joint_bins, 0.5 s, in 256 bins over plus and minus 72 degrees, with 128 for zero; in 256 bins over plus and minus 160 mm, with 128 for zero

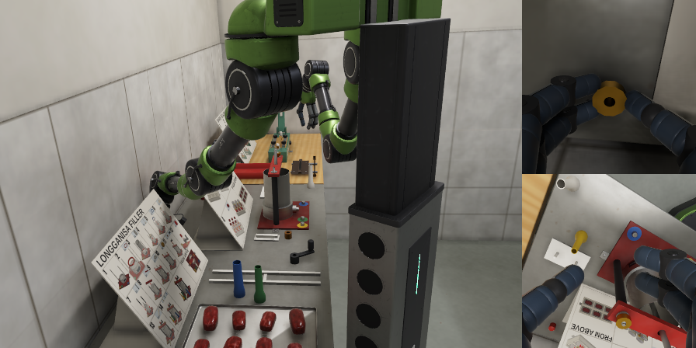R joints 37 29 111 11 -101 169, 520 -527 1129, 0 0 -100, -94 34 1, 39, tips 0 -29 145, 12 28 147, -12 28 147. L joints -12 40 36 -27 -103 -44, 632 154 819, 3 -2 -100, -56 83 -3, 17, tips 0 20 145, 12 -15 146, -12 -14 146. Torso joints 687. Base. Camera -486 861 1567, 63 -69 -36, -75 -66 -5

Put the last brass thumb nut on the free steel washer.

128 128 128 128 128 128 80 128 128 128 128 128 128 128 128 128 128 127 132 128 126 127 5 128 128 128 128 128 128 128 129 128 128 128 128 128
